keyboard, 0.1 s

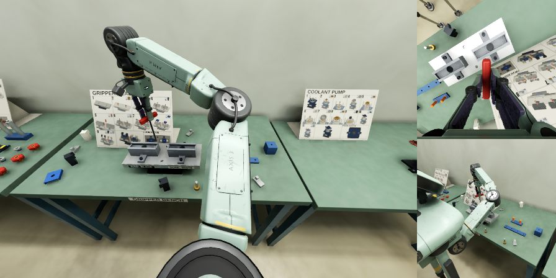R -243 294 483, 0 100 1, -86 -1 50, 15. Base. Head 1 41. Camera 538, 0 65 76, 100 0 0

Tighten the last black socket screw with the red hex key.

> d17 q4 x15
